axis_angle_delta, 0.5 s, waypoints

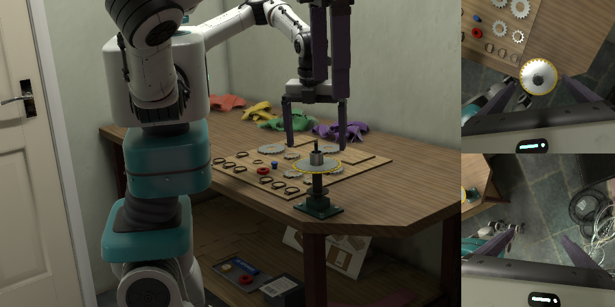R 333 -425 460, 0 0 -100, 0 -100 0, 128. L 409 91 188, 4 8 -100, 88 -47 0, 126. Base. Camera 136 -1299 650, 4 95 -32, 99 -6 -8

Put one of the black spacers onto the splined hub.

right position: 0.0 0.0 0.0
left position: -2.6 6.3 3.2; rotation: 0.27 0.12 -0.95 0.5
base: -0.1 0.0 0.0
